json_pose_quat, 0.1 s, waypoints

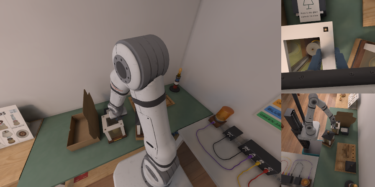R 433 108 186, 26 0 -96, -1 -100 0, 29. Base. Camera 0 117 799, 68 -29 -67, -39 -92 0
{"arm": {"position": [0.433, 0.108, 0.186], "rotation": [0.002, 0.991, -0.004, 0.133], "gripper": 0.029}, "base": [0.000, 0.000, 0.000]}

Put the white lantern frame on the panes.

{"arm": {"position": [0.433, 0.108, 0.185], "rotation": [0.000, 0.992, -0.004, 0.130], "gripper": 0.056}, "base": [0.001, 0.000, 0.000]}
